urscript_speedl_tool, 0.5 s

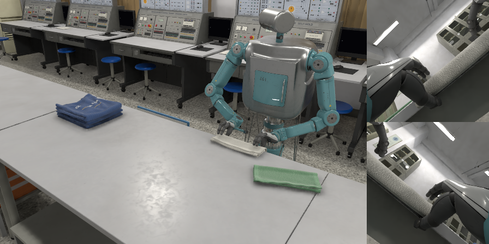R 207 793 1501, -47 47 -75, -25 -88 -40, 70, tips 15 4 125, 21 89 125, 4 89 125. L 371 793 1377, -59 47 -65, 32 88 35, 70, tips 15 -4 124, 21 -89 125, 4 -89 125. Base. Camera 1598, 0 42 91, 100 0 0

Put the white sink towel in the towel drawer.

speedl(in_tool([0.000, 0.034, -0.026, 0.00, 0.00, 0.00]), a=5) # right
rq_move(68) # right
set_thumb([0.000, 0.000, 0.000]) # right
set_index([0.000, 0.000, 0.000]) # right
set_middle([0.000, 0.000, 0.000]) # right
speedl(in_tool([0.002, -0.033, -0.026, 0.00, 0.00, 0.00]), a=5) # left
rq_move(69) # left
set_thumb([0.000, 0.000, 0.000]) # left
set_index([0.000, 0.000, 0.000]) # left
set_middle([0.000, 0.000, 0.000]) # left
set_base([0.000, 0.000, 0.000])
